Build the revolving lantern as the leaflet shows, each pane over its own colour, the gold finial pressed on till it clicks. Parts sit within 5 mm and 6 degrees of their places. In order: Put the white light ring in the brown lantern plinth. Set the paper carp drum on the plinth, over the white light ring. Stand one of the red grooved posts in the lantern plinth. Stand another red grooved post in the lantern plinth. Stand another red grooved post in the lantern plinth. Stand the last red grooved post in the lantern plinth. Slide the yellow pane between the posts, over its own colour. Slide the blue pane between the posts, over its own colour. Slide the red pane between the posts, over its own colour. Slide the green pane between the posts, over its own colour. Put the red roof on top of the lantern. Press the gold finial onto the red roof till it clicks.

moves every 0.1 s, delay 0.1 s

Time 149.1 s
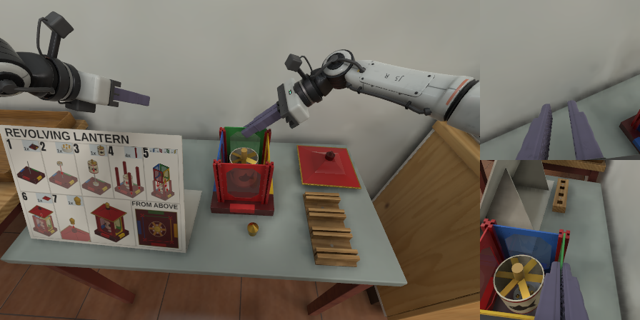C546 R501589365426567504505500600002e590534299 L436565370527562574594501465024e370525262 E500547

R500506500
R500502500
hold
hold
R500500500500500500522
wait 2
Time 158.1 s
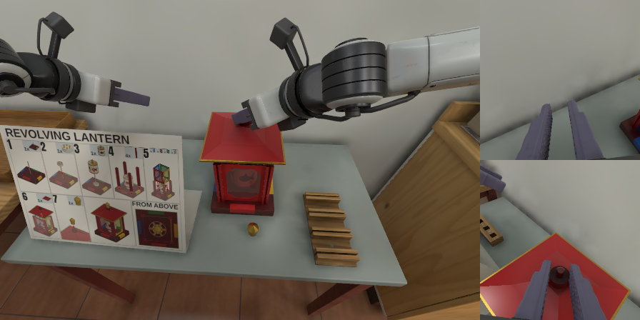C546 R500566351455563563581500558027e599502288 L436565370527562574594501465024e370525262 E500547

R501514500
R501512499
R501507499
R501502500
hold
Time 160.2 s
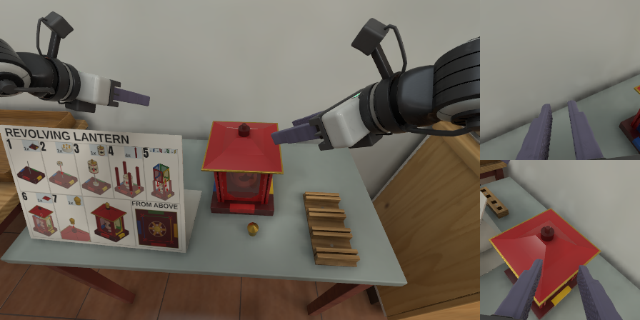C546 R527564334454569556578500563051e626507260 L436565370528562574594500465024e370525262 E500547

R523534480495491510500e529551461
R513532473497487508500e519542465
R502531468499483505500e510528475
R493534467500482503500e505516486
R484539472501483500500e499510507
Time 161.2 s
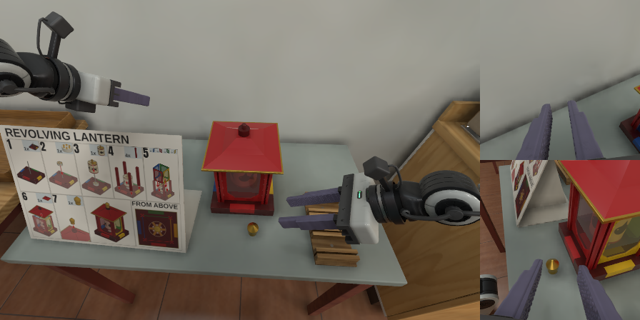C546 R521605311429566526540507591051e628532264 L436565370527562574594501465024e370524262 E500547

R476527503504496495500
R485516503503498497500
R494508502
R498503500
hold
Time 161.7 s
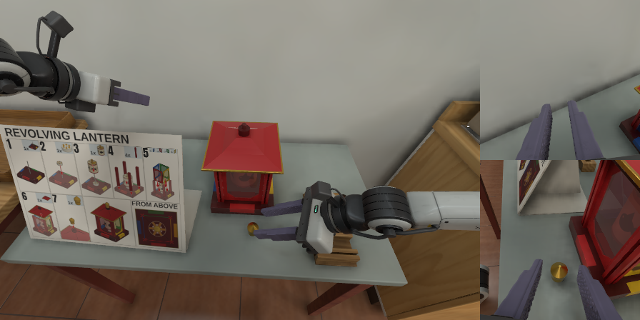C546 R511616312432569525535501594051e622539273 L436565370527562574594501465024e370524262 E500547

hold
hold
R495507502
R491515504
R489520505
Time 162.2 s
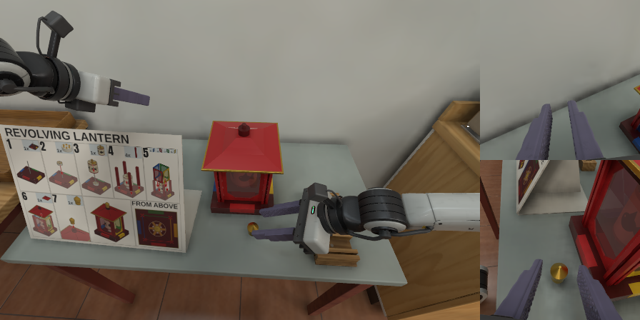C546 R509619313432569525535501594051e620542275 L436565370527562574594501465024e370524262 E500547

R488520505501500500500
R490518504
R493515503
R497508502
R499502501
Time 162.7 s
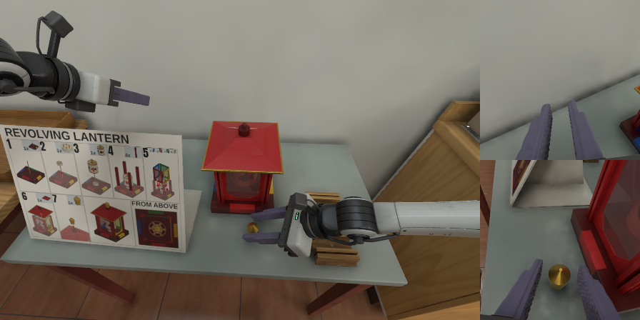C546 R505628315432569525535500594051e616549278 L436565370527562574594501465024e370524262 E500547

hold
R500500500500500500463
hold
hold
hold
hold
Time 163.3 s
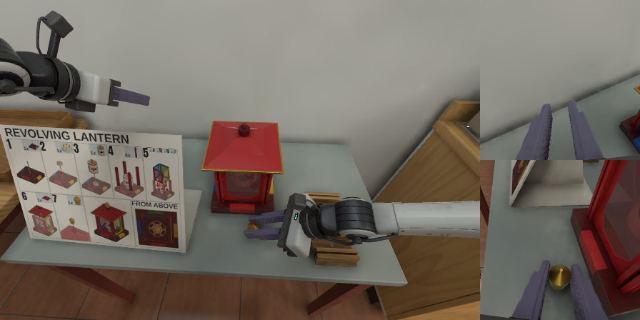C546 R505628315432569526535500594028e616549278 L436565370527562574594501465024e370524262 E500547

hold
R500499500
R502494499e502491501
R505488498e505486499
R507482497e507485496
R508478496
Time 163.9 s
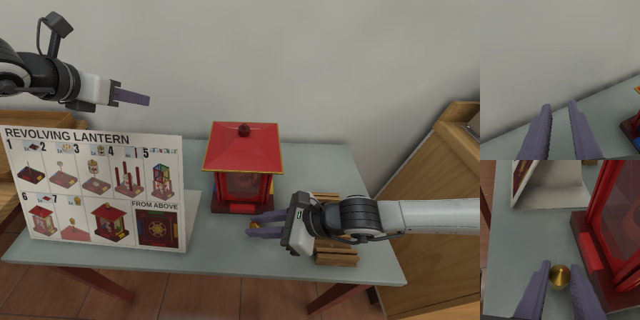C546 R507623314432569526535500594028e618545277 L436565370527562574594501465024e370524262 E500547

R508479497
R506485498
R503493499
hold
hold
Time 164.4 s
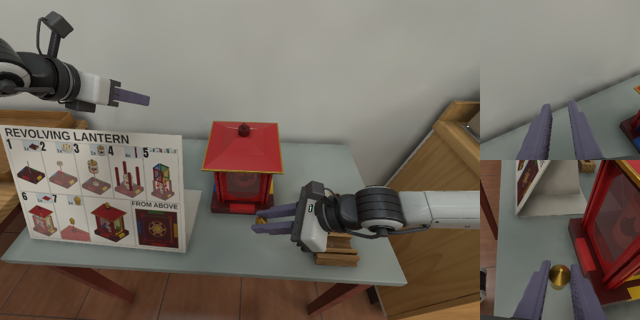C546 R509617313432569526535500594028e621540275 L436565370527562574594501465024e370524262 E500547

R500491500
R500481500
R500466500e503477498
R500454500
R500448500
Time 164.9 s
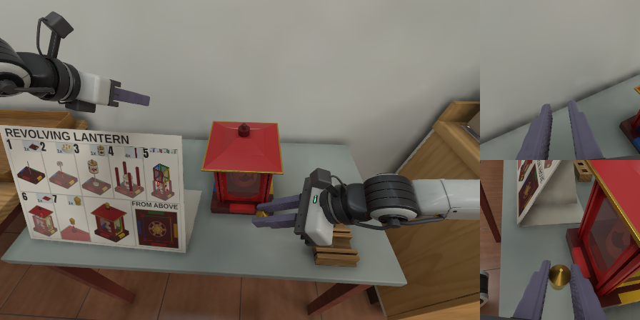C546 R509603313432569526535500594028e622531273 L436565370527562574594501465024e370524262 E500547

R499446500
R499445503e503473492
R498447507e500474495
R495450515
R492454525
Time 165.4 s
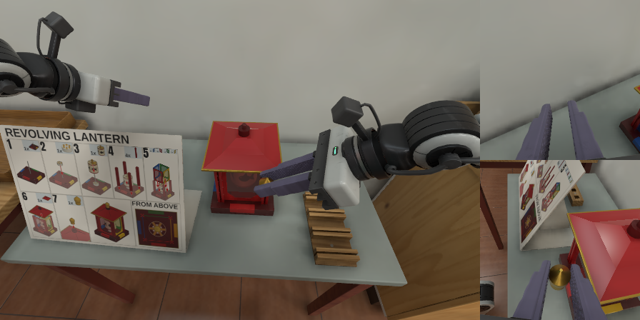C546 R509574317432569526535499594028e623518270 L436565370527562574594501465024e370524262 E500547

R489462534
R488469542
R487476548500500501500
R486483549e475496525
R487490547e473496524
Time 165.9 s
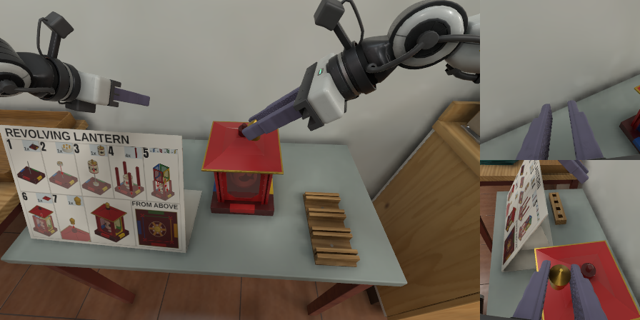C546 R502558339432569524534501594028e611513282 L436565370527562574594501465024e370524262 E500547

R489496541
R494506525
R499514509
R501511501
R501505500
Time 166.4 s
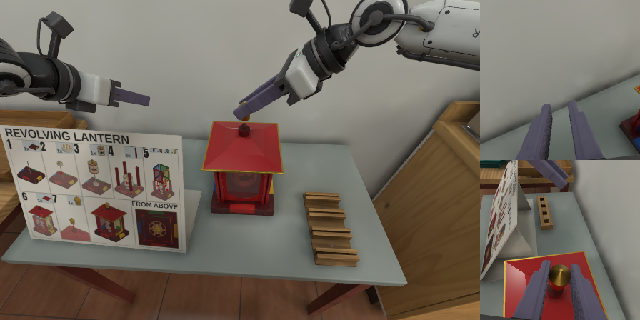C546 R499561351432568525535500594028e605515288 L436565370527562574594501465024e370524262 E500547

R500502500
hold
hold
hold
R499503499
R499507499
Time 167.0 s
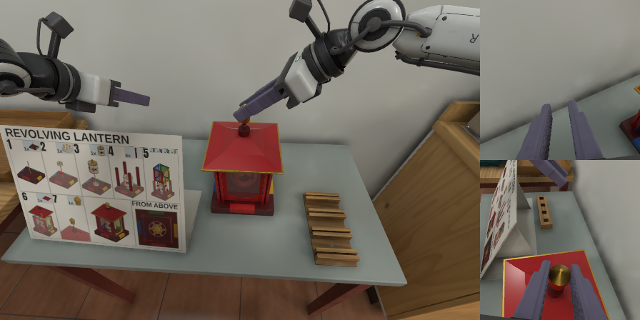C546 R498561351432569525535500594028e605515288 L436565370527562574594501465024e370524262 E500547

R499509499
R500508499
R500507499
R500506500
hold
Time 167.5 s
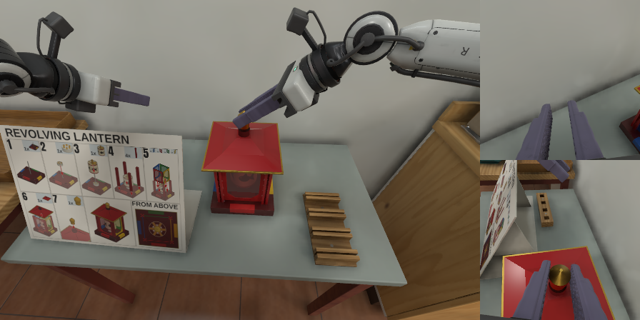C546 R498566350432569525535500594028e605517289 L436565370527562574594501465024e370524262 E500547

hold
hold
R500504500
R500509500500500499500
R501512500
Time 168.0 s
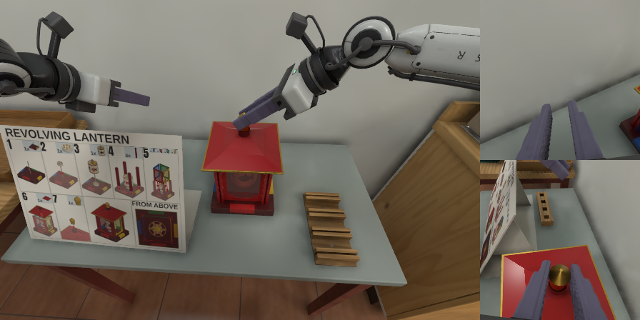C546 R498566351432568526535500594028e605517289 L436565370527562574594501465024e370524262 E500547

R501518500499500498500
R502523500498500497500
R502526499498500496500
R502527499
R502526499
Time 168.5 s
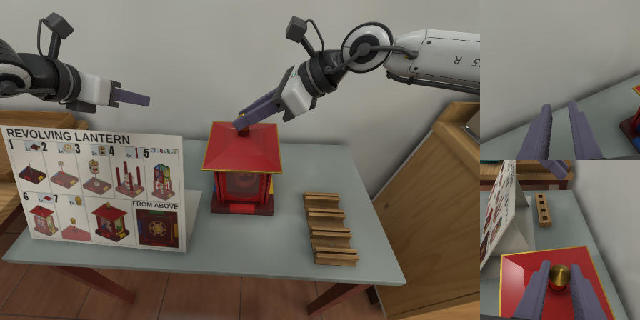C546 R498567352431567527535498594028e605518290 L436565371527561574594501465024e370525263 E500547

R502523499
R502518499497500496500
R501511499498500497500
R501505499498500498500
R501501499
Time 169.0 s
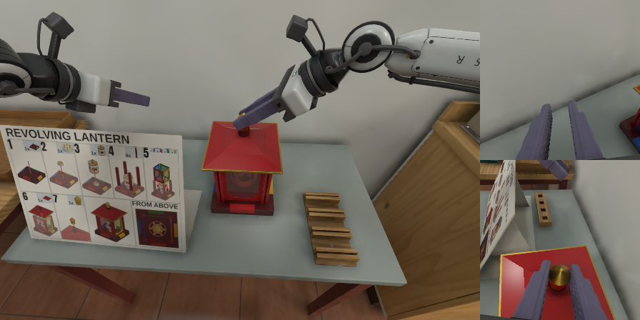C546 R498566351432568527535499594028e605518289 L436565370527562574594501465024e370524262 E500547

R500497500499500499500
R500496500499500500500
R500496500
hold
hold
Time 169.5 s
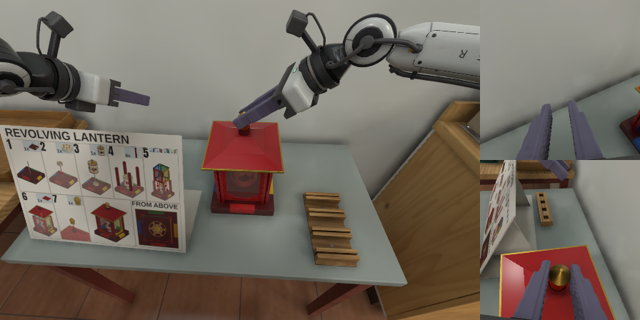C546 R498566350432569526535500594028e605517289 L436565370527562574594501465024e370524262 E500547

hold
R500502500
R500504500500500500522
hold
hold
hold
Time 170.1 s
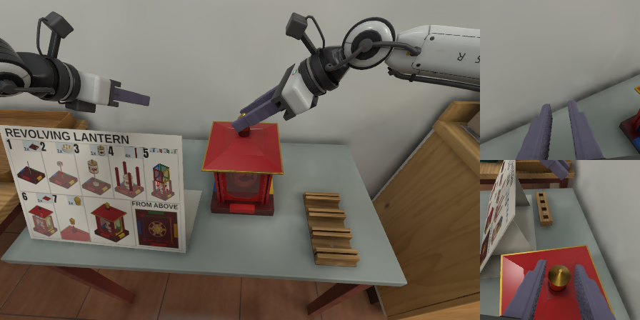C546 R498566350432568526535500594050e605517289 L436565370527562574594501465024e370524262 E500547

R501500500
R503493499
R508484497
R519474493
R529467489e521489479
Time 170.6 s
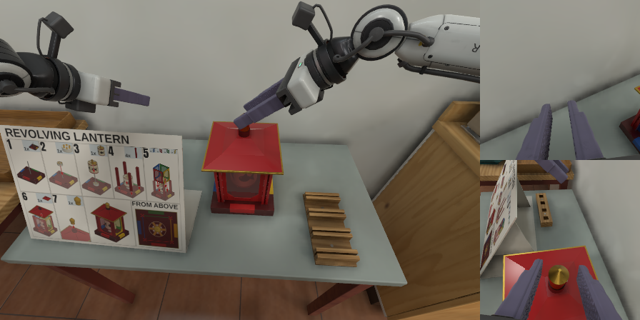C546 R503560349432568526535500594050e608516286 L436565370527562574594500465024e370524262 E500547

R537469485e525492474
R540476484e526498472
R532485487
R521491492
R510496496
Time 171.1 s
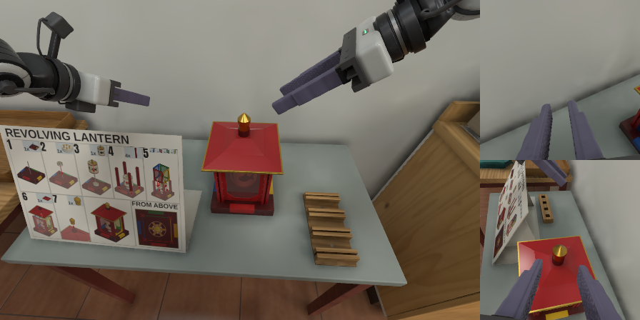C546 R520548342432568526535500594050e620514274 L436565370527562574594500465024e370524262 E500547

hold
hold
hold
hold
hold
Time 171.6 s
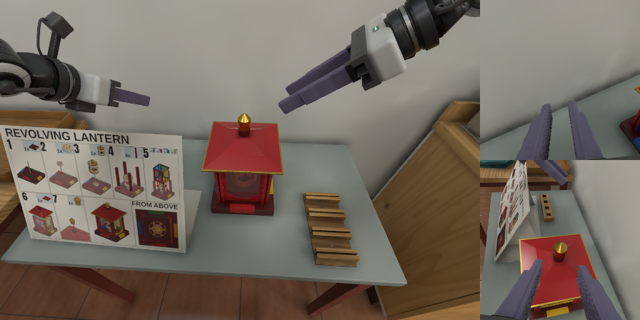C546 R521548342432569526535500594050e620514273 L436565370527562574594501465024e370524262 E500547

hold
hold
hold
hold
hold
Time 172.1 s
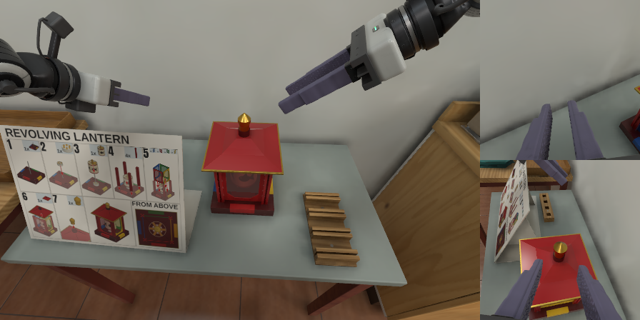C546 R521548342432569526535500594050e620514273 L436565370527562574594501465024e370524262 E500547

done
